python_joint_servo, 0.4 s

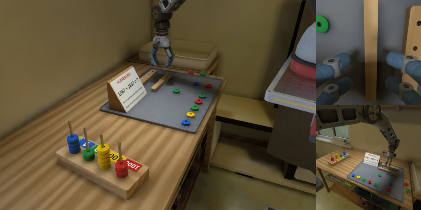R joints 19 75 55 0 51 -30, 856 -240 127, -1 0 -100, 98 19 -1, 44, tips 18 -30 147, 18 30 146, -18 30 146, -18 -30 146. Torso joints 578. Base. Camera 178 822 587, 48 -73 -49, -83 -55 1
arm.servo_j([0.333, 1.314, 0.952, -0.006, 0.889, -0.522])
arm.gripper.move(0.044)
arm.move_thumb(0.018, -0.030, 0.147)
arm.move_index(0.018, 0.030, 0.146)
arm.move_middle(-0.018, 0.030, 0.146)
arm.move_ring(-0.018, -0.030, 0.146)
torso.move(0.578)
base.move(0.000, 0.000, 0.000)

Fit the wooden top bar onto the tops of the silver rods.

arm.servo_j([0.358, 1.476, 0.762, -0.005, 0.903, -0.532])
arm.move_thumb(0.019, -0.030, 0.147)
